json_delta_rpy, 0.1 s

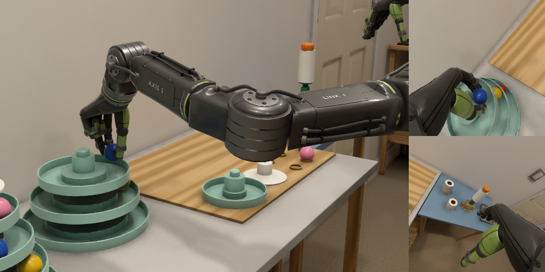R 477 -316 294, 0 0 -100, 100 0 0, 96, tips 15 -12 123, 21 106 124, 4 106 125, -13 107 122, -28 104 102. L 511 537 145, -1 -1 -100, -100 4 1, 31, tips 16 -23 124, 24 -70 125, 6 -68 125, -10 -42 56, -22 -42 51. Base. Camera -483 1141 543, 73 -62 -30, -65 -76 1

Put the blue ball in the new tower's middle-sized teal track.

{"left": {"position": {"x": -0.1, "y": -1.0, "z": 0.1}, "grip": 0.17}}
